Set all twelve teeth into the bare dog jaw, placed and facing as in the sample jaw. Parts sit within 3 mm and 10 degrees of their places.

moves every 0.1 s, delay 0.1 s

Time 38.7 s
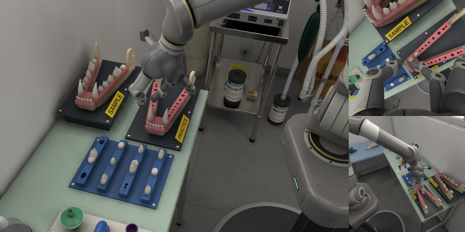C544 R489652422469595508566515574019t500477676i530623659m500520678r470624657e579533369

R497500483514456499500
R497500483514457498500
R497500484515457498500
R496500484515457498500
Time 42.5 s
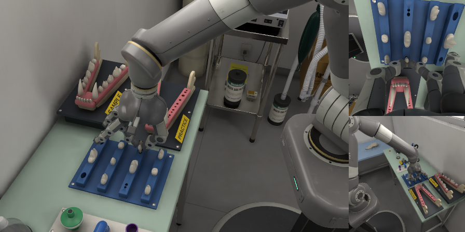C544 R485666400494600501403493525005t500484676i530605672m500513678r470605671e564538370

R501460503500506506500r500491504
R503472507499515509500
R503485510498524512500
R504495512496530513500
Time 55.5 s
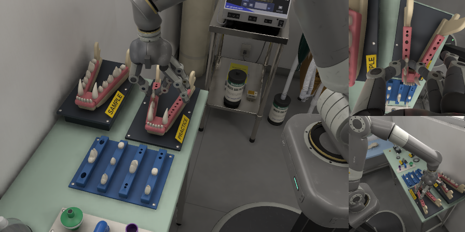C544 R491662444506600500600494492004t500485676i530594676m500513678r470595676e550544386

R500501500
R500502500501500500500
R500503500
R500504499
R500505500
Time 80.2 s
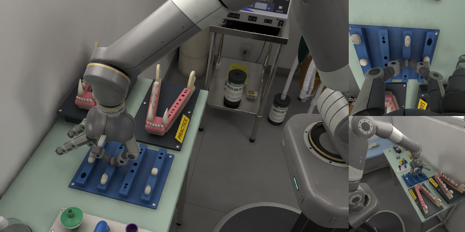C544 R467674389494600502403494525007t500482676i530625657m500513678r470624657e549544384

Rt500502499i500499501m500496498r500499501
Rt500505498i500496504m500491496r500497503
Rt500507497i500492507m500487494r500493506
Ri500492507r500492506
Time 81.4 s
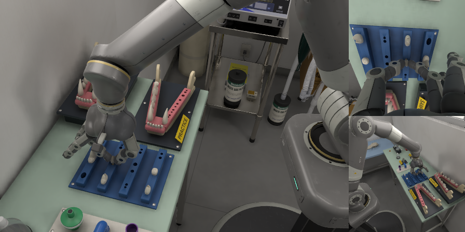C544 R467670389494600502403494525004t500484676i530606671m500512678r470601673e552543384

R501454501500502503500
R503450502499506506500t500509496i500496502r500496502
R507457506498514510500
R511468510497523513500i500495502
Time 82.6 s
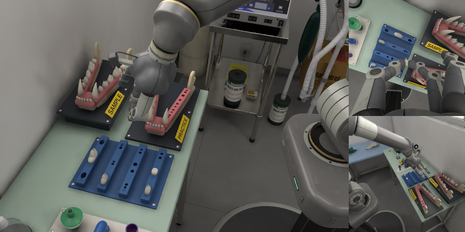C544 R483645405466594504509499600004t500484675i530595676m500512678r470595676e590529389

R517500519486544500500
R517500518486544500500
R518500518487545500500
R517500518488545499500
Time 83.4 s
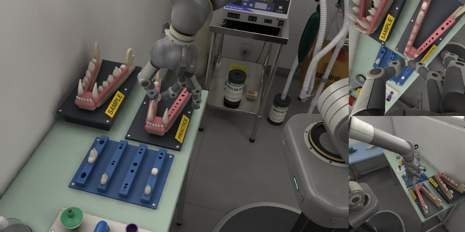C544 R498645422481598506598518506004t500484675i530595677m500512678r470595676e593529391

R511518516491537486500
R509528512493529486500
R506532508495519488500
R502530504497509492500
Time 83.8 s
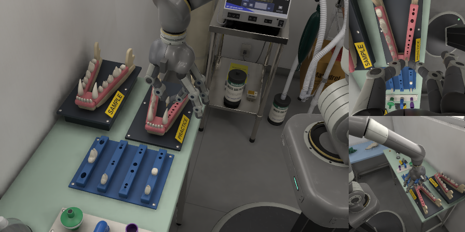C544 R503656427503600498592497461004t500484675i530595677m500512678r470595676e575533391

R501521501499503496500
R500511500
hold
R500501500
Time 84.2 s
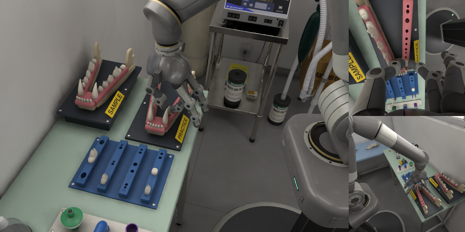C544 R503662428506600497591493458004t500484675i530595677m500512678r470595676e569535392

hold
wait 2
R500501501499499498500
R500503501498499497500
R499504501499499497500
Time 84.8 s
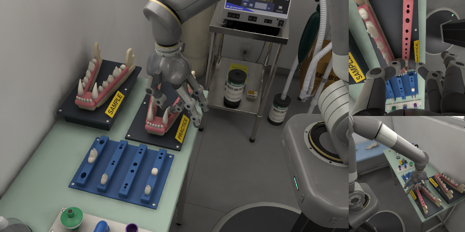C544 R503663428508600496591491459004t500484675i530595677m500512678r470595676e567535392

R500504500
R500505500
R500505500
R500505500
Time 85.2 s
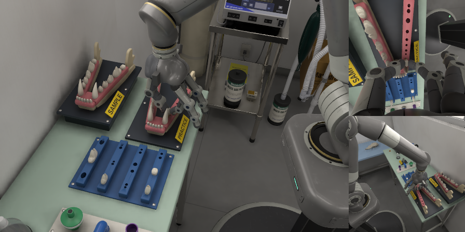C544 R503665428510599496591489460004t500484675i530595677m500512678r470595676e564536392

R500505500
R500505500
R500504500
R500503500
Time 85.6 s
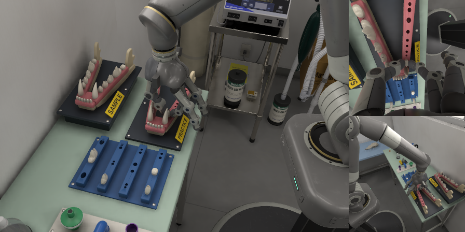C544 R503667428510599496591489460004t500484675i530595677m500512678r470595676e563537392

hold
hold
Rt500505498m500492497
Rt500501500m500499500
Rt500499500m500501500
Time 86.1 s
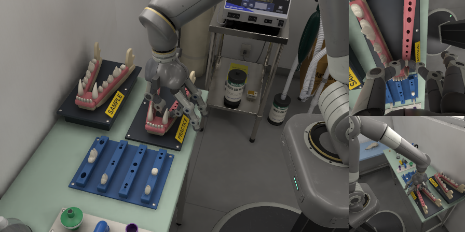C544 R503667428510599496591489460005t500484675i530595677m500512678r470595676e563537392

Rt500497500m500502500
R501499500t500496500m500503500
R501496500t500494500i500507497m500507500r500507497
R500488500t500495500i500517491r500518490
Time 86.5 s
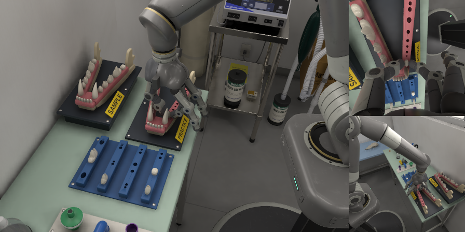C544 R503667428510599496591489460011t500481676i530595676m500515678r470595676e564537392

R500482499500500501500t500497500i500521487r500520489
R500479497501500503500t500499500i500519487r500519487
R499480492503499506500i500512491r500513490
R497486480504499511500i500508493r500509493
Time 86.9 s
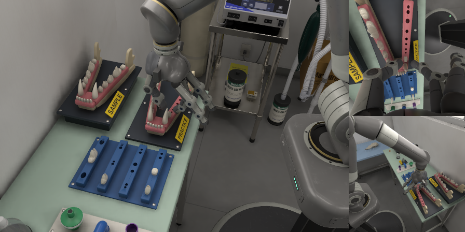C544 R503659427507600497591493460020t500477676i530618663m500521678r470617663e572533391

R496493471504498514500i500505496
R497497477503498510500r500502498
R498499488501499504500i500502498
R497500495
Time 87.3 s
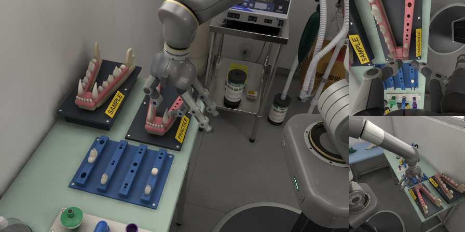C544 R502656417491600502592509462020t500477676i530624657m500521678r470624658e584530390

R498500495499500501500r500501499
R500500494500499502500
R500500494500499502500
R499500495
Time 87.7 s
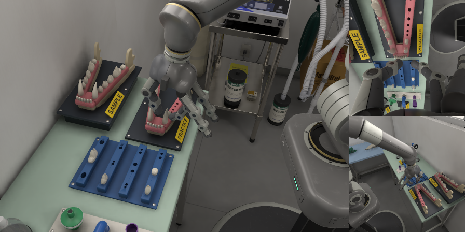C544 R501656415489599502592511463020t500477676i530624657m500521678r470624657e585530389

R498500495500500501500
R499500494500500502500
R499500494500499502500
R499500495
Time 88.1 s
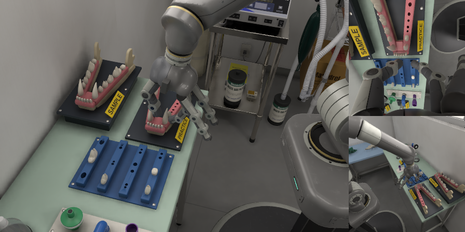C544 R500656413486599502592513463020t500477676i530624657m500521678r470624657e587530389

R499500495500500501500
R499500494500500502500
R500500494500499502500e503499496
R499500495e502499494
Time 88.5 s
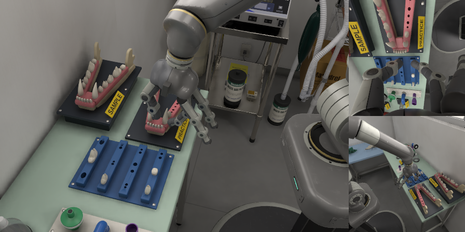C544 R500656410484599502592515464020t500477676i530624657m500521678r470624657e588529389

R498500493500499501500e502500493
R499500494500500502500e503500494
R499500494500500502500e503499495
R499500494e502499496
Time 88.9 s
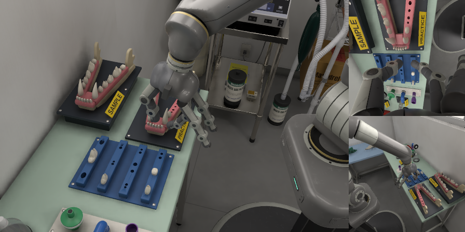C544 R499656408482598501592517464020t500477676i530624657m500521678r470624657e589529386

R499500495501499501500e502499496
R499500494500499502500e503499496
R497499488e502500493
R495500479499499501500e500501490
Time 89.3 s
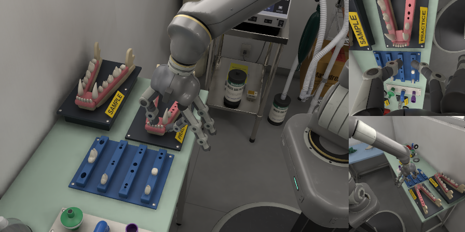C544 R499656405480598501592520465020t500477676i530624657m500521678r470624657e589529384

R494500472499498501500e499501488
R494500471499497501500e499501486
R493500469498497499500e494503479
R490503460498497495500e483508463
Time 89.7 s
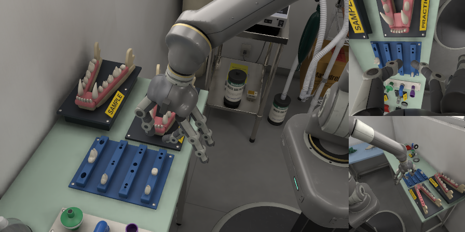C544 R496656393479598499593520468020t500477676i530624657m500521678r470624657e588530377

R487507452498496491500e473513453
R488516454499496488500e464520451
R490525463500496486500e458526454
R493530475500497487500e460526464
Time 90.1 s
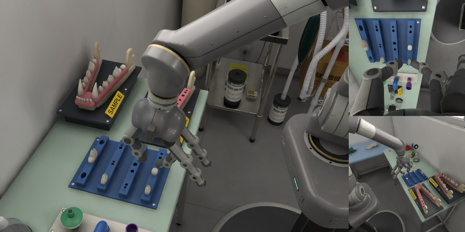C544 R492661373494600498596505473020t500477676i530624657m500521678r470624657e574539355

R496531486500499490500e466523476
R499523496500500495500
R500513500
R501505500
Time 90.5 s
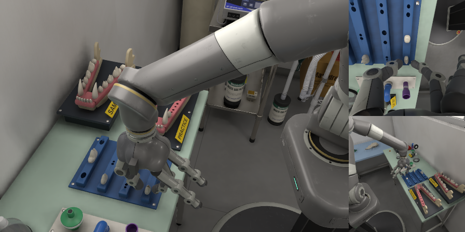C544 R491673368506600499596493474020t500477676i530624657m500521678r470624657e564546348

hold
hold
R500501501t500501500m500498500
R501502500t500505500m500494500
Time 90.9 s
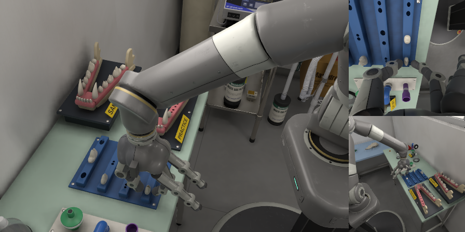C544 R491674368506600498596494474020t500477676i530624657m500521678r470624657e563546348

hold
Rt500505500m500494500
Rt500505500m500494499
Rt500499500m500494500
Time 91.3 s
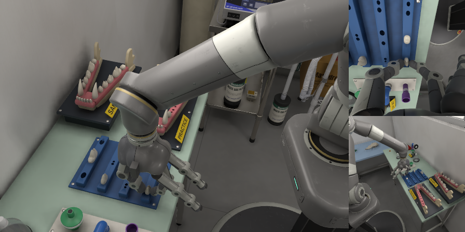C544 R491674368506600498597494475008t500482676i530624657m500514678r470624657e563546348

Rt500501500m500497499
Rt500505498i500496503m500492497r500496503
Rt500510496i500493506m500488494r500493506
Rt500511496i500492506m500487494r500492506
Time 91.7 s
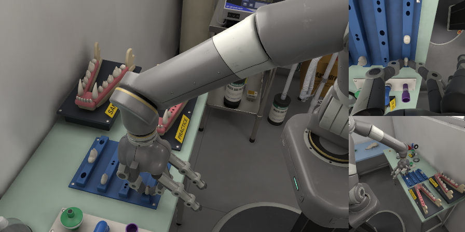C544 R491674368506600498597494474006t500482676i530621660m500512678r470621660e563546348

R500497501t500511496i500492506m500486494r500492506
R500491501i500492506r500492506
R500478500i500492505r500492505
R500465500i500492505r500492505
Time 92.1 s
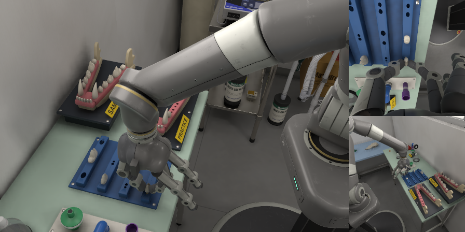C544 R491670368506600498597494475005t500483676i530611667m500512678r470611667e566544349

R501455503500500503500i500492505r500492505e528485509
R502453508499500506500i500492504r500492504e535481515
R506463515499501509500i500492504r500492504
R507476524500502510500i500493504r500493504
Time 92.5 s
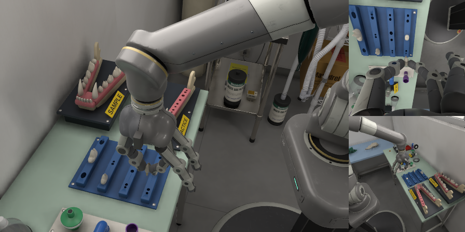C544 R492651371497600497597503474005t500483676i530601672m500512678r470601672e580536358

R508485527500502510500
R507493524500502508500i500495503r500496503
R506498522501502505500
R505500520501502504500e511497512
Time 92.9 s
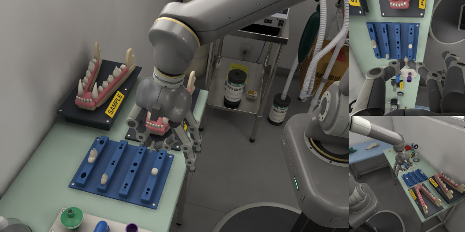C544 R495647382484599497595514471005t500483676i530595676m500512678r470596676e591530375

R505501519501502504500e511499499
R506500520502502504500e510501489
R506499523502502504500e508502483
R509499537502503503500e502503478
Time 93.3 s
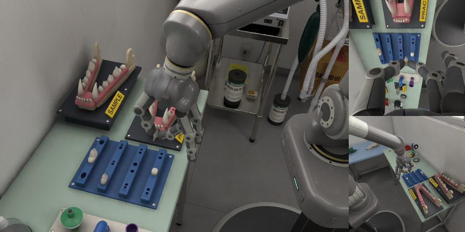C544 R497647392478598499593521469005t500483676i530595676m500512678r470596676e595530372

R513500555504505500500e492505478
R512501550503505498500e487503492
R507502532501503496500e488499508
R505502522500502495500e490498517
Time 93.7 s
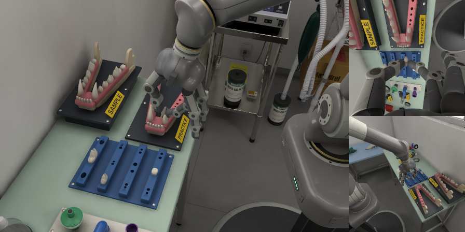C544 R501647411480598503591520464005t500483676i530595676m500512678r470596676e591531369

R504502521500502495500e492498518
R504501521500501495500e492499517
R504501520500502495500e489500509
R504502518500502496500e483503498
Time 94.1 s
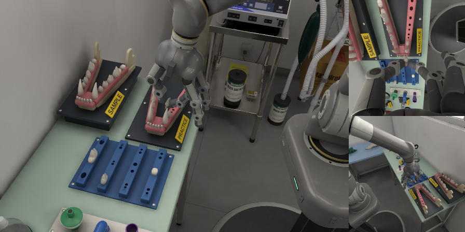C544 R503648420487599503591513462005t500483676i530595676m500512678r470596676e587530376

R503506516500501495500e476506491
R502509514499501495500e471508489
R502510513498501495500e470510489
R502509513498501495500e470511490
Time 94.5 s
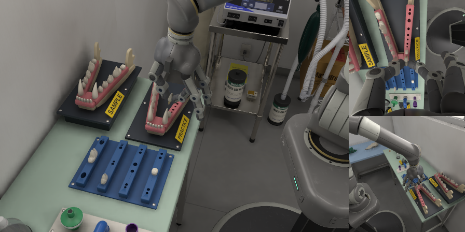C544 R504651427495600502592505460005t500483676i530595676m500512678r470596676e575534372

R503509513498501495500e470512492
R502513512498501495500e468514494
R501521510498501494500
R501522507498501495500
